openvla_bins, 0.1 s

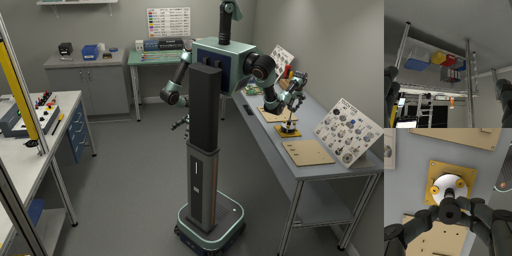R 702 -131 1895, 3 84 54, -93 22 -29, 19, tips 0 -18 145, 12 18 146, -12 18 146. L -94 32 1961, -59 81 -6, 63 41 -66, 126, tips 0 75 145, 12 -74 147, -12 -74 147. Base. Camera 1964, -1 -84 -54

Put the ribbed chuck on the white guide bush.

126 126 131 127 119 122 9 128 128 128 128 128 128 128 128 128 128 128 128 128 128 128 255 128 128 128 128 128 128 128 128 128 128 128 128
